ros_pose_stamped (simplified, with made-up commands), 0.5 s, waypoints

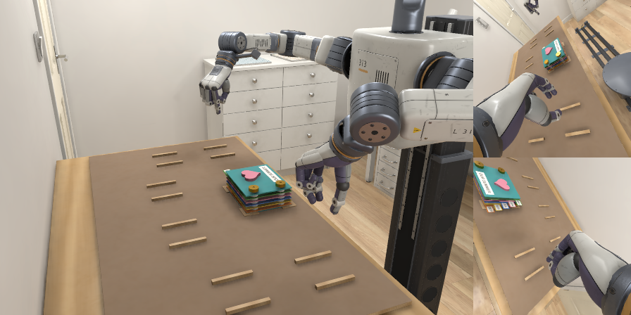R 439 -349 148, 0 0 -100, 82 57 0, 0, tips 21 44 81, 17 48 125, 6 43 75, -10 40 66, -22 39 60. L 435 288 143, 0 1 -100, -18 98 1, 34, tips 15 -22 124, 24 -71 126, 6 -71 125, -10 -41 66, -21 -40 59. Base. Camera 815 876 518, -31 -87 -39, -94 34 -2
right_pose: {position: {x: 0.4390, y: -0.3489, z: 0.1477}, orientation: {x: 0.466, y: 0.885, z: 0.001, w: 0.000}}
right_gripper: {position: 0.0000}
right_thumb: {thumb_x: 0.0207, thumb_y: 0.0442, thumb_z: 0.0807}
right_index: {index_x: 0.0171, index_y: 0.0482, index_z: 0.1247}
right_middle: {middle_x: 0.0060, middle_y: 0.0431, middle_z: 0.0747}
right_ring: {ring_x: -0.0101, ring_y: 0.0399, ring_z: 0.0663}
right_little: {little_x: -0.0222, little_y: 0.0389, little_z: 0.0598}
left_pose: {position: {x: 0.4346, y: 0.2882, z: 0.1433}, orientation: {x: 0.093, y: -0.996, z: -0.003, w: 0.000}}
left_gripper: {position: 0.0340}
left_thumb: {thumb_x: 0.0154, thumb_y: -0.0224, thumb_z: 0.1242}
left_index: {index_x: 0.0237, index_y: -0.0715, index_z: 0.1255}
left_middle: {middle_x: 0.0065, middle_y: -0.0713, middle_z: 0.1250}
left_ring: {ring_x: -0.0097, ring_y: -0.0405, ring_z: 0.0660}
left_little: {little_x: -0.0210, little_y: -0.0395, little_z: 0.0591}
base: {forward: 0.0000, left: 0.0000, turn_left: 0.000}

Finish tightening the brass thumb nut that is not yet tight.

right_pose: {position: {x: 0.4392, y: -0.3490, z: 0.1478}, orientation: {x: 0.466, y: 0.885, z: 0.000, w: 0.000}}
right_thumb: {thumb_x: 0.0213, thumb_y: 0.0445, thumb_z: 0.0808}
right_index: {index_x: 0.0169, index_y: 0.0485, index_z: 0.1250}
right_middle: {middle_x: 0.0063, middle_y: 0.0433, middle_z: 0.0751}
right_ring: {ring_x: -0.0101, ring_y: 0.0399, ring_z: 0.0662}
right_little: {little_x: -0.0222, little_y: 0.0390, little_z: 0.0598}
left_pose: {position: {x: 0.4391, y: 0.3373, z: 0.1451}, orientation: {x: 0.393, y: -0.919, z: -0.001, w: 0.002}}
left_gripper: {position: 0.0341}
left_thumb: {thumb_x: 0.0152, thumb_y: -0.0220, thumb_z: 0.1243}
left_index: {index_x: 0.0237, index_y: -0.0712, index_z: 0.1248}
left_middle: {middle_x: 0.0064, middle_y: -0.0713, middle_z: 0.1250}
left_little: {little_x: -0.0212, little_y: -0.0395, little_z: 0.0588}
base: {forward: 0.0000, left: 0.0001, turn_left: 0.000}
